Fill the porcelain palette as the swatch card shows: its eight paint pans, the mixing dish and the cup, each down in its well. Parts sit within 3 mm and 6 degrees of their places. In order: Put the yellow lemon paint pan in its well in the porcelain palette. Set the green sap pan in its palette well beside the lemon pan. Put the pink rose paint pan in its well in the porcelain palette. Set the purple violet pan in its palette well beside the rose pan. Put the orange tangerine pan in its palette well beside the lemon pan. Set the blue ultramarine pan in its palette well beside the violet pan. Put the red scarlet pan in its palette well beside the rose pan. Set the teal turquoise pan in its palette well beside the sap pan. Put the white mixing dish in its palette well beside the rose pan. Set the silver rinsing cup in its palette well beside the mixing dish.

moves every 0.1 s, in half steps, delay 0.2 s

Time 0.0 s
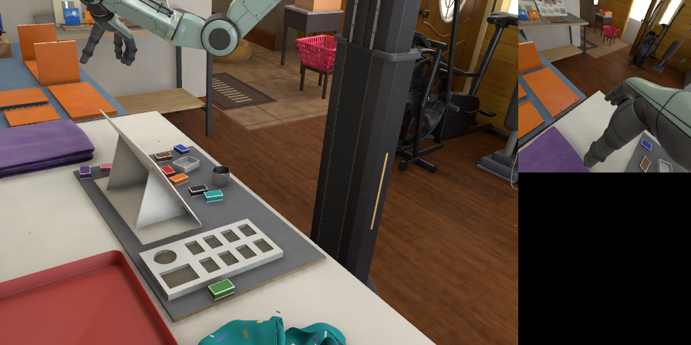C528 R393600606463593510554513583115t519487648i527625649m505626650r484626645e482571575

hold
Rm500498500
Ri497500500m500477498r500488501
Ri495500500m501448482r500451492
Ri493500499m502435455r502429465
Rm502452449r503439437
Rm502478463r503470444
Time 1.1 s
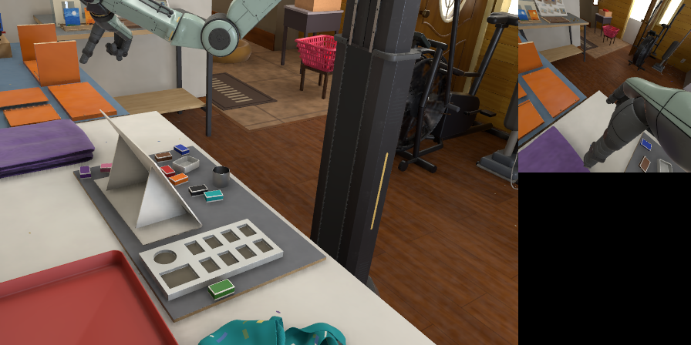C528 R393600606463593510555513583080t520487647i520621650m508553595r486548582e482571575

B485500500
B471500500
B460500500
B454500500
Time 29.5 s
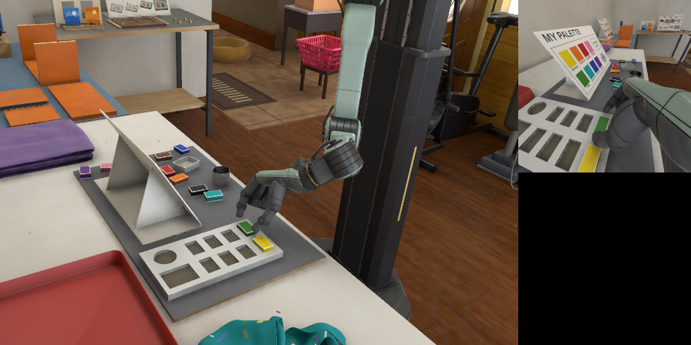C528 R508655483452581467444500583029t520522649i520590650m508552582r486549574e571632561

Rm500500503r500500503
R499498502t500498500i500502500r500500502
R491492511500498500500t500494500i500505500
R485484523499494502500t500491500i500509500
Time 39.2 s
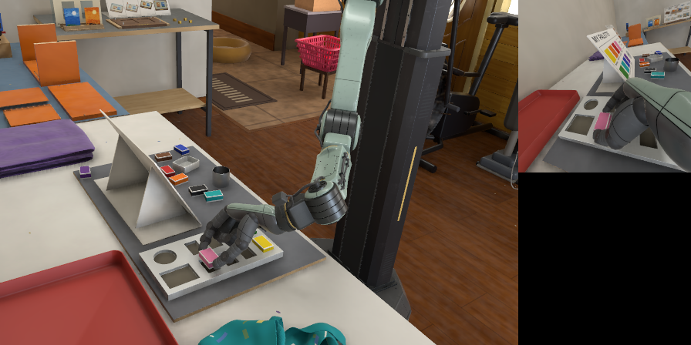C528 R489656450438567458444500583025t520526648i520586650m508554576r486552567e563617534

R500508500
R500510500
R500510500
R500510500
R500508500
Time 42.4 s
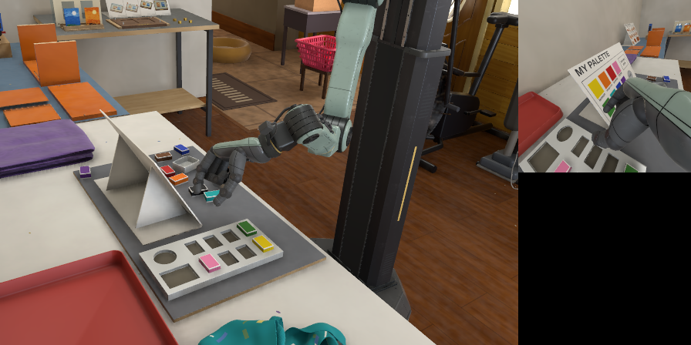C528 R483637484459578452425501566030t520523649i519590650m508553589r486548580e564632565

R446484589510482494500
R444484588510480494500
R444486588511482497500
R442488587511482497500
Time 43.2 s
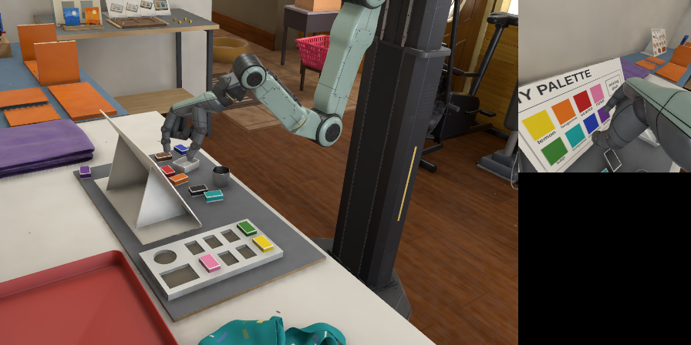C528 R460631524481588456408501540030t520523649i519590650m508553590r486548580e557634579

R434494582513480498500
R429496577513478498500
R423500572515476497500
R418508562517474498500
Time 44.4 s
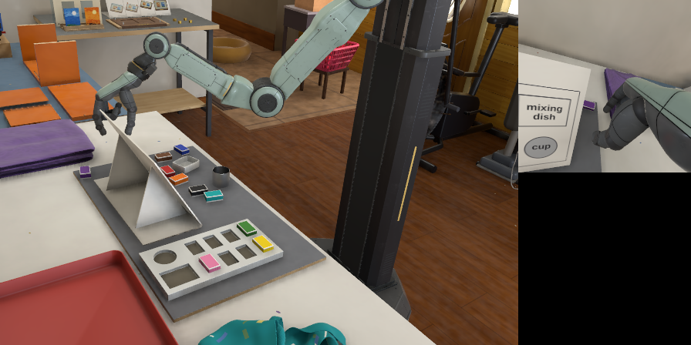C528 R409638560505598482402501482030t520523649i519590650m508553590r486548580e514615587

R441546479507486504500
R448546478506488506500
R464544482504490505500
R480538487503494504500
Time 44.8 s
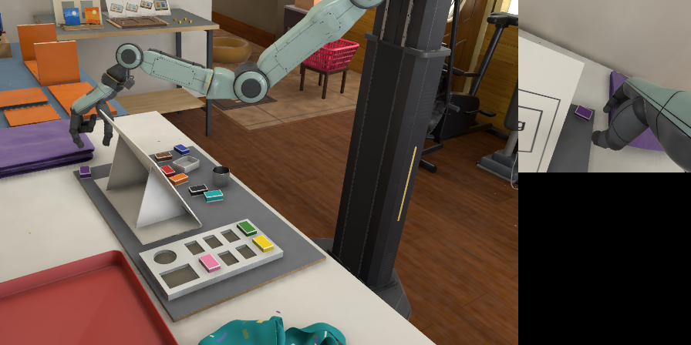C528 R394648557506599489405502469030t520523649i519590650m508553590r486548580e502605585

R491526491
R498514495
R500506496501500503500
hold
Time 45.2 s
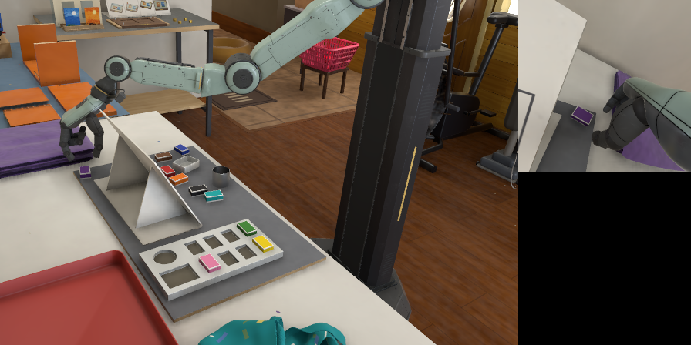C528 R388656555505600492407502464030t520523649i519590650m508553590r486548580e498599584

hold
R505502487t499501500
R511506472t499504500i500496500
R516510463t499505500i500495500
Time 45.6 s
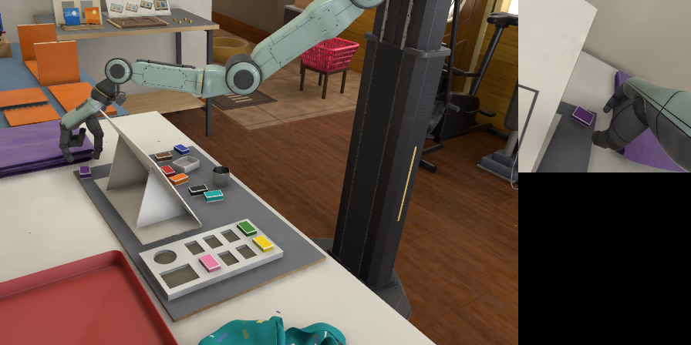C528 R388656554504600492407501464030t520523649i519590650m508553590r486548580e498599584

R514512462
R510514469499500502500t500502500
R507518483t501506499i501494499m500500498r500500498
R504516493t501500500i500499500m499500500r500499500
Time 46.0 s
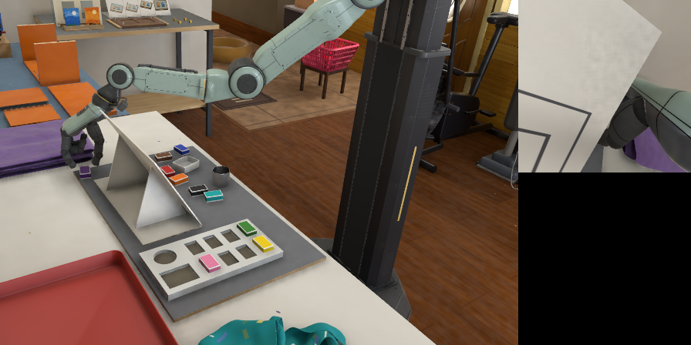C528 R391658547504600492407501464023t519527649i519586650m508553590r486548580e500602580

R501508498t500504499i500495499m500500499r500500499
R500502500t500498501i500501501m500500501r500500501
hold
hold
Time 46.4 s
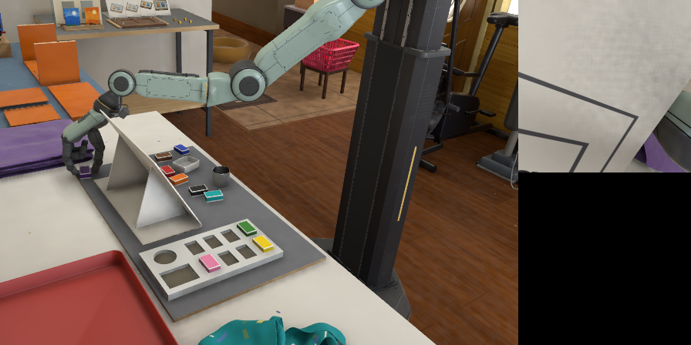C528 R392661545503600492407500464019t520530648i520583650m508553589r487548579e501603580

Rt500499500
Rt500503500i500497500
Rt500507500i501493500
hold
Rt500506500i501493500
Rt500501499i500498499
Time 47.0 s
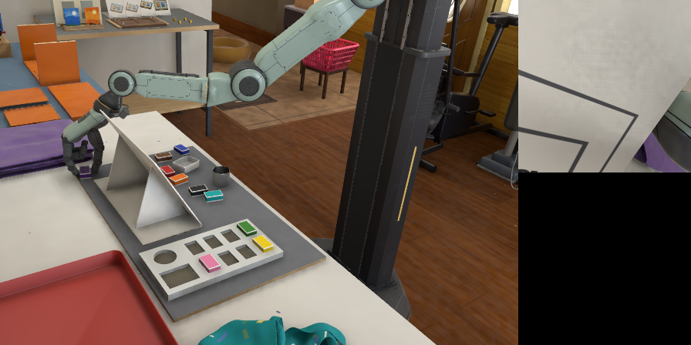C528 R392662545503600492407500464015t520532649i521580651m508553589r486548580e501603580

Rt500505498i500494498m500500499r500500499
Rt500510497i501490497m500500496r500500497
Rt501514497i502487497r500500496
R500498500t501513497m500500496
R502484501m500500496r500500497
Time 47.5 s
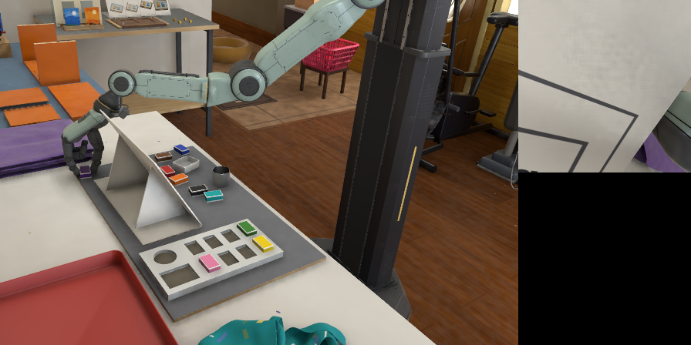C528 R392662545503600492407500464012t520534648i521577650m508553588r486548579e501603580

R504466505m500500496r500500497
R513450518m500500496r500500497
R524440532m500500496r500501497
R536438546501498498500r500501497
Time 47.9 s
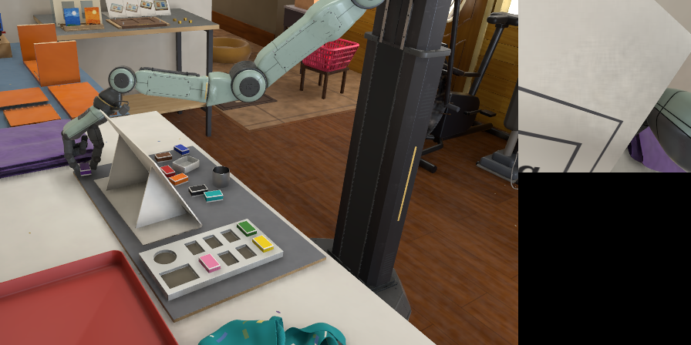C528 R392658545503600492407500464011t519535649i521577650m508553583r486548574e502603580

R548438554501496498500m500500497r500501497
R561438555m500500497r500501497
R571440553499496497500
R583444535499494497500
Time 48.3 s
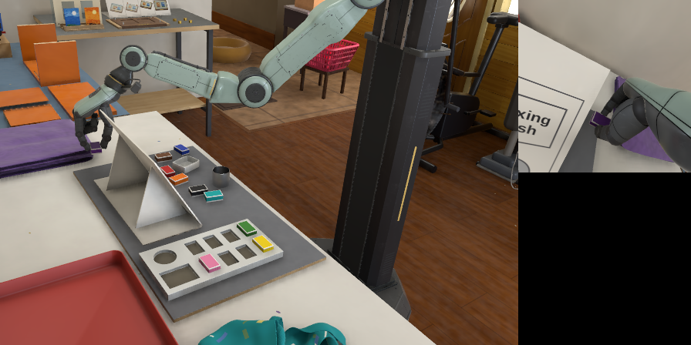C528 R400644554502600492407499463011t519535649i521577650m508553579r486549570e508609584

R592448512500492496500t502512497m500501499r500502499
R594458484502494497500
R593468460502494497500
R589478440500494496500
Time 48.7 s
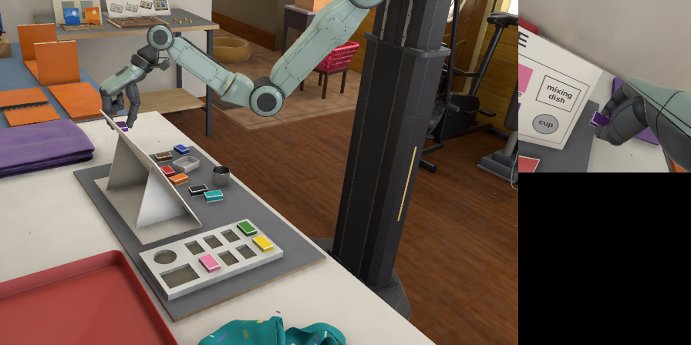C528 R417632562502600492408498460011t519535649i521577650m508553576r486551568e517617588

R583486429500494496500
R578492422500494496500
R572496416499494497500
R570500411
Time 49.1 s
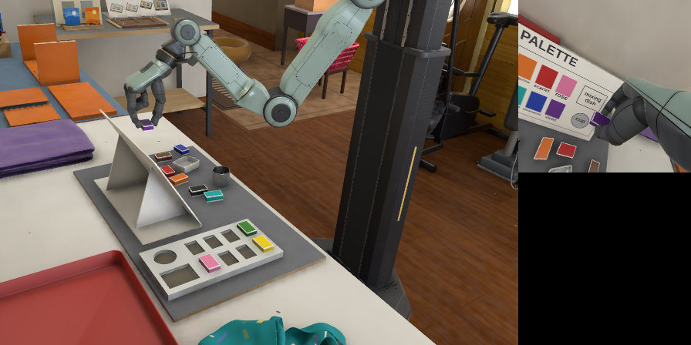C528 R437626550503600492410499456011t520535649i521577650m508554576r486552568e527623584

R567502409501496498500
R564504410501494498500
R560504410
R559506407498496499500
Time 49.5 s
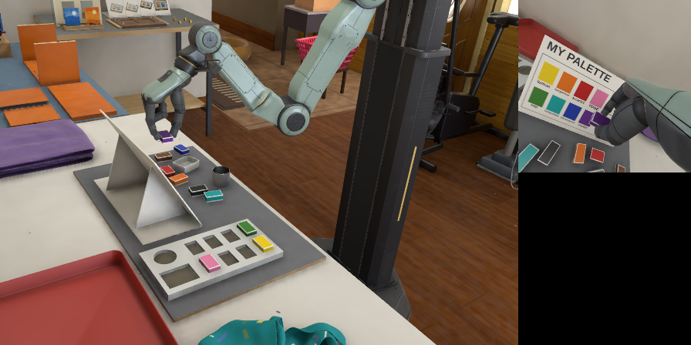C528 R452626531503600493411500453011t520535649i521577650m508554576r486552568e535626576

R559508407498494499500
R557508406
R555510405498496499500
R551512405498496499500
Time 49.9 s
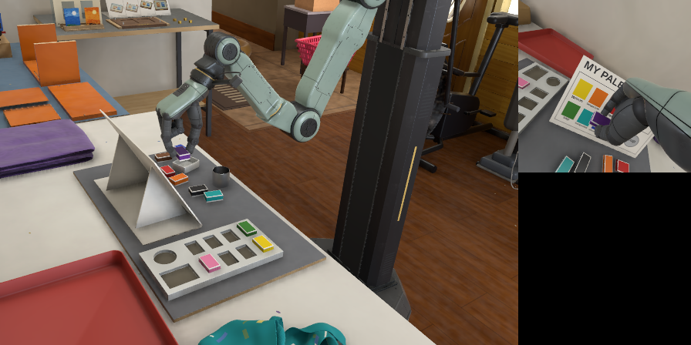C528 R466627511504600493413500450011t520535649i521577650m508554576r486552568e541627569

R549518404500496500500
R541524402500494500500
R532532401
R514548409497496501500
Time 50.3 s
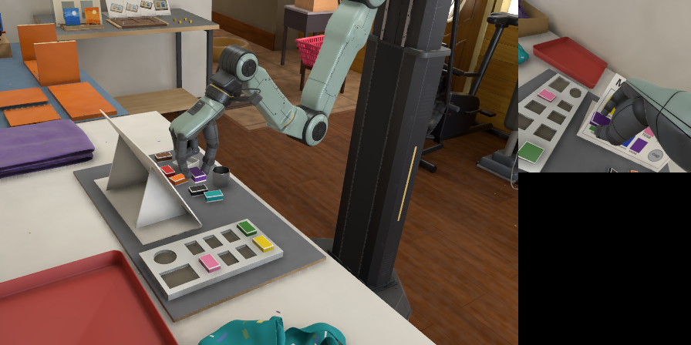C528 R477630489505600493414500448011t520535649i521577650m508554576r486552568e545627561

R499564419497494501500
R487572440
R482574462497498501500
R487564482
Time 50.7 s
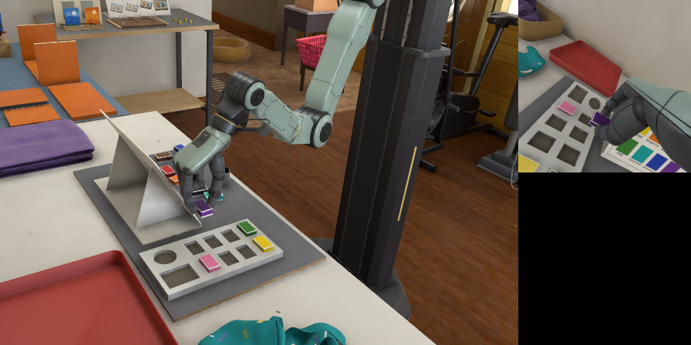C528 R481641469505600494417501445011t520535649i521577650m508554576r486552568e547624553

R492546493
R496528500
R498512503
R499504502
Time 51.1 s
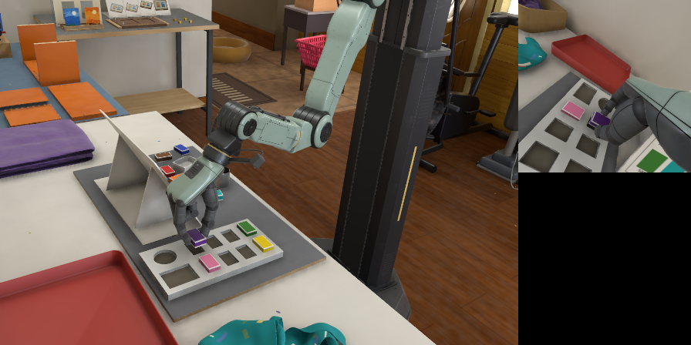C528 R479654463505600493417501444011t520535649i521577650m508554576r486552568e547624553

hold
hold
R499502502
R499506502500502500500
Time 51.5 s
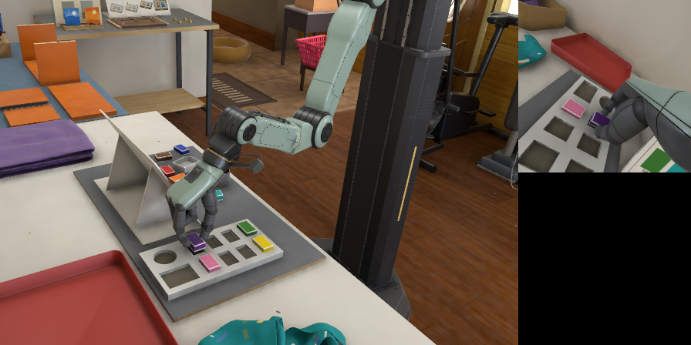C528 R478656463505600493417500444011t520535649i521577650m508554576r486552568e547625554

R500508500
R500510500500502500500
R500510500
R500508500
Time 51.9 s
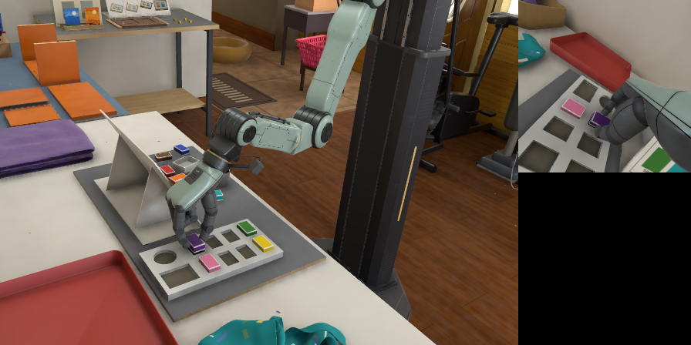C528 R478657464505600493417500445011t520535649i521577650m508554576r486552568e548625554

hold
hold
hold
hold
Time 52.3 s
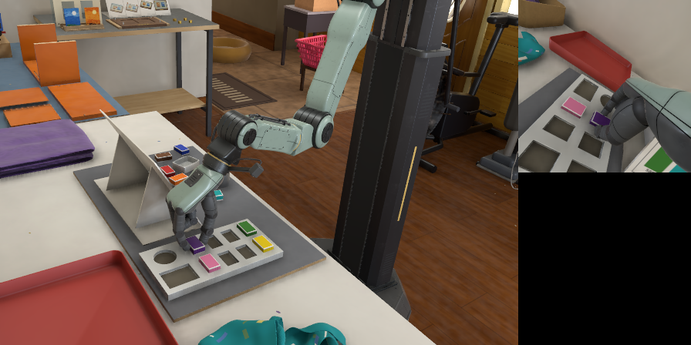C528 R478658464505600492416500445011t520535649i521577650m508554576r486552568e548625554

hold
Rt501506498i500494498
Rt500499500i500499500
Ri500501500
hold
Rt501500500i500502500
Rt500499500
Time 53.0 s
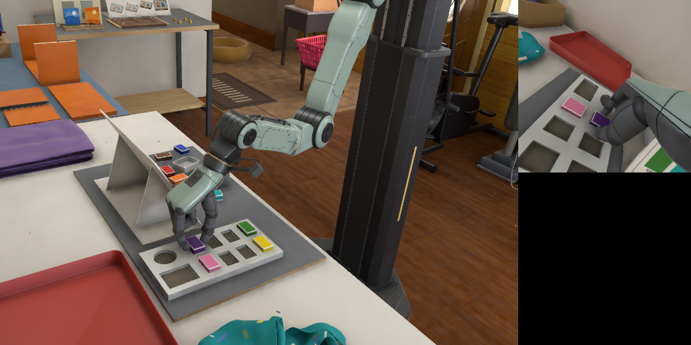C528 R478658463505600492416500445014t520533649i521577650m508554576r486552568e548625554

Rt500497500i499504500
hold
Rt500497500i499504500
hold
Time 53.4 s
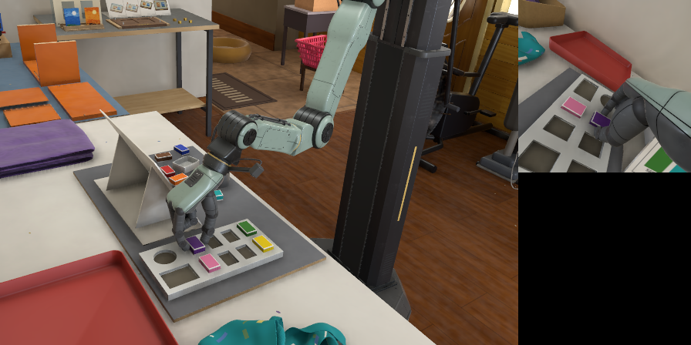C528 R478658464505600492416500445016t520532649i521579650m508554576r486552568e548625554

R500496500i500503501
R500484500
R498478499t500501500i500501500m500499503r500499502
R500484500i500499500m500499507r500498506
Ri500498499r500499506
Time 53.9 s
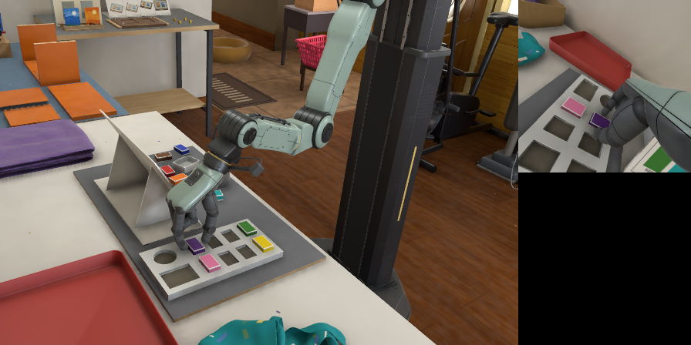C528 R478657464505600493416500445020t520529649i520583651m508554576r486552568e548625554

R500498500t500501500m500500507r500499507
Rm500500503r500499506
Rm499500503r500498505
Rm499500503
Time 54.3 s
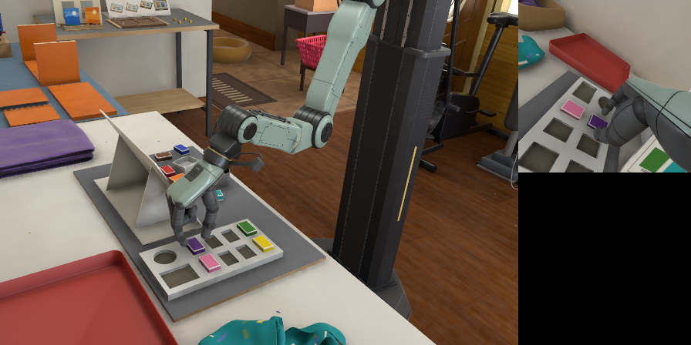C528 R478655464505600493416500445017t520531649i521581650m508553583r486550574e547625554

R508498502t500496500i499505500
R521496507498498499500t500492500i499508500m500500503r500500501
R538494514495498497500t500489500i499510500
R554490523494496494500t500488500i499511500m500500502
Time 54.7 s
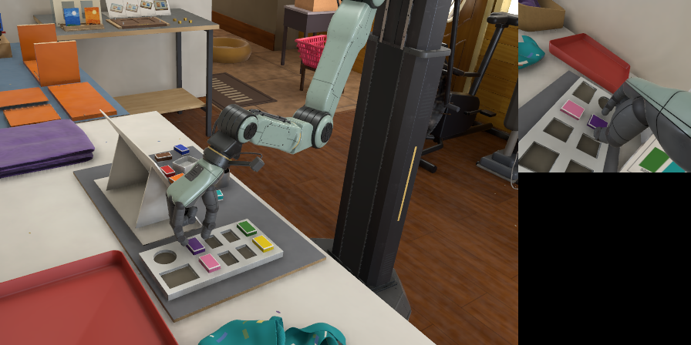C528 R479655464505600493416500445018t520530649i520582650m508553587r486548579e548625554

R561486539492496493500t500489500i500511500
R563484560490496492500
R549486580489494491500
R523488595490494490500i500501500
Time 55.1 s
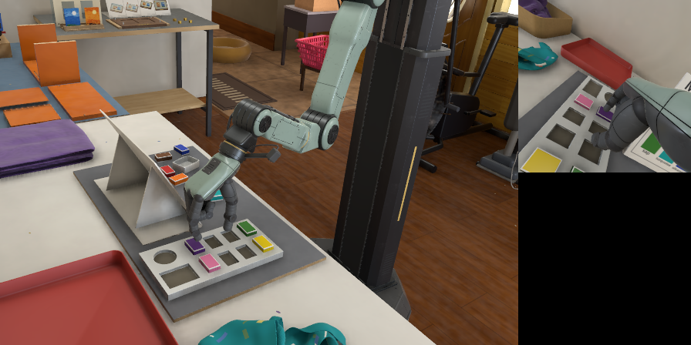C528 R490652469508599488418500443038t520517649i519595650m508553589r486549580e554629561

R496490601490494490500
R474494600490494490500
R459498598490494490500
R450500594490494490500
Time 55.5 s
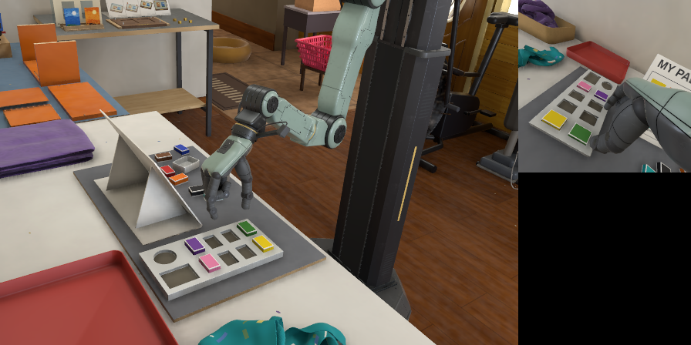C528 R496649488514597480420499440044t520513649i520599650m508553589r486549580e562634577

R445502591490494490500
R440504588490494490500
R435506583491494491500
R432508581491494491500
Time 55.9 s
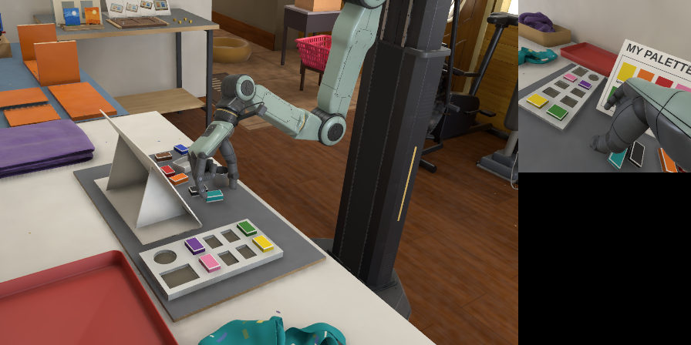C528 R486649508522593472423499436044t520513649i520599650m508553589r486549580e562635584

R431510578491494491500
R429512577491496491500
R432514572491496491500
R442516564492496493500
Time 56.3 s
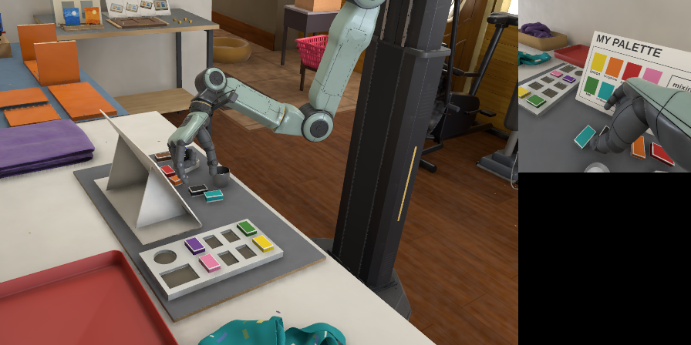C528 R472650526531589466426500433044t520513649i520599650m508553589r486549580e552633587

R455518548496496495500
R468518533497498496500
R480516519
R493510508500500500500
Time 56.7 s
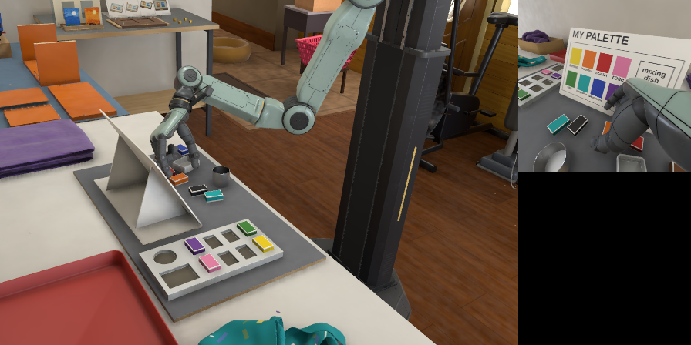C528 R459654540537584461428500430044t520513649i520599650m508553589r486549580e540630590

hold
R500500500
hold
hold
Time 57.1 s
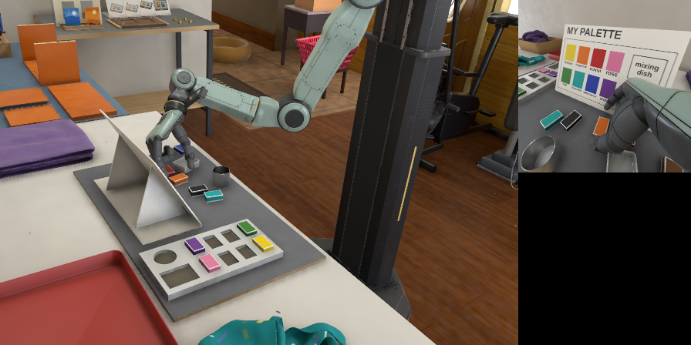C528 R457656543538584461429500430044t520513649i520599650m508553589r486549580e538629591

R500518500t500504500i500496500
R500534500t500508500i500493500
R502528501t500511500i500490500
R502512501t500511500i500489500
Rt500506500i500493500
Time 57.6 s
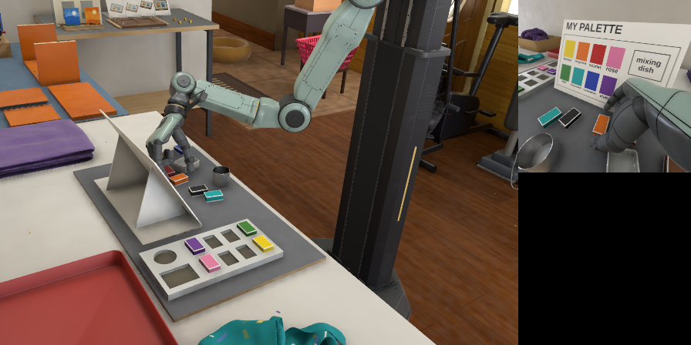C528 R457660543538584461429500430039t520516649i520596650m508553589r486549580e538629591

Rm500500499r500500499
Rt501506499i501493499m500500496r500500497
Rt501511498i502488498r500500496
Ri501489498m500500496
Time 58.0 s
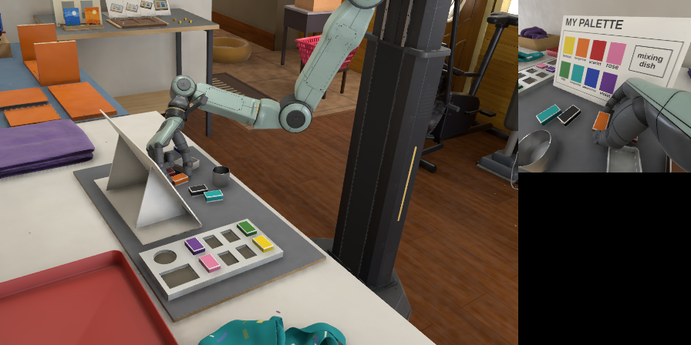C528 R457661543538584461429500430026t519525649i520588650m508553589r486549579e539629591

R501498498t500513498i501487498m500500496r500500497
R503486495501504498500m500500496r500500497
R507474488501508498500m500500496r500500497
R515472477500514500500m500500496r500501497
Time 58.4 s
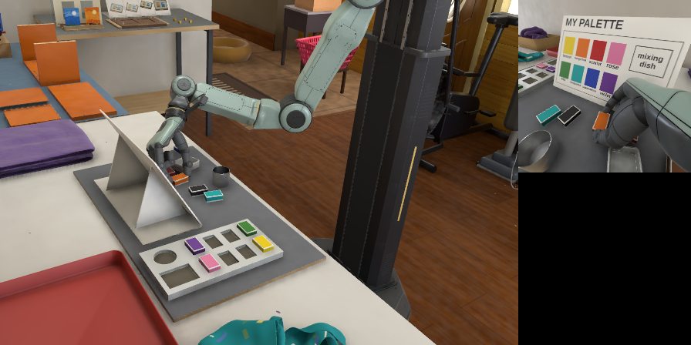C528 R457661542538584461428500430024t519526649i520586650m508553583r486549575e539629591

R527476464500522500500r500501497
R536480451500532500500t502512497m500500497r500501497
R540482445500536500500m500501497r500501497
R541484443499538502500
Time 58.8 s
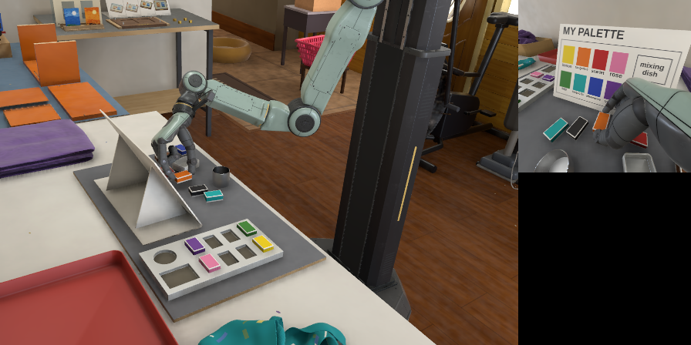C528 R461655536532584456419501441024t519526649i520586650m508553579r486550571e545632590

R542486441499538502500t501512498r500501498
R542488441500538500500
R542490441498538499500
R541492443497536501500
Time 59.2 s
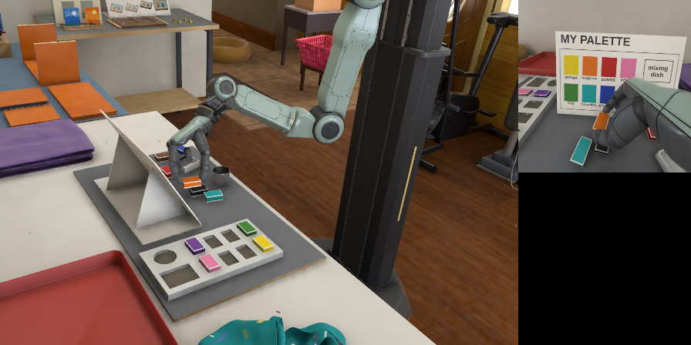C528 R470652523518584449406500467024t520526648i520586650m508554576r486551568e562636588

R540492445500536500500
R540492444500534500500
R538494444499534502500
R537496445498534499500
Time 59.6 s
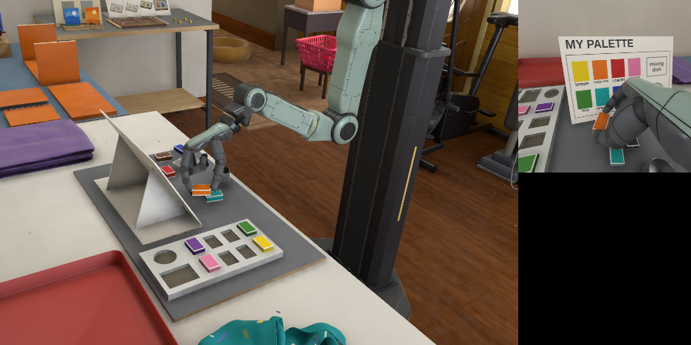C528 R478650510503584446400500495025t520526648i520586650m508554576r486551568e572636590

R537496445498534499500
R537496443500534500500
R538498441500536500500
R540498440500536500500
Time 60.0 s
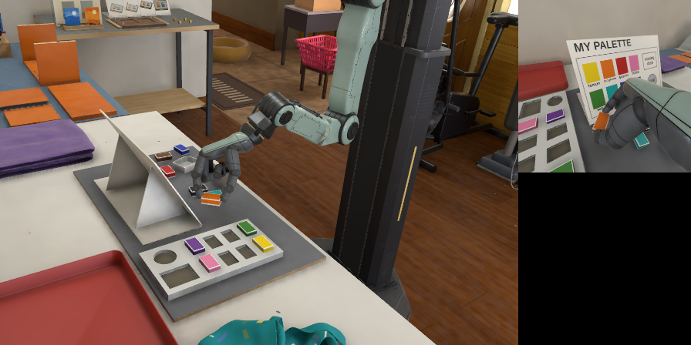C528 R486649498489584447402500521025t520526648i520586650m508554576r486551568e573636588

R541500438501536498500
R541502438499538497500
R540504437499538497500
R540506437501538498500
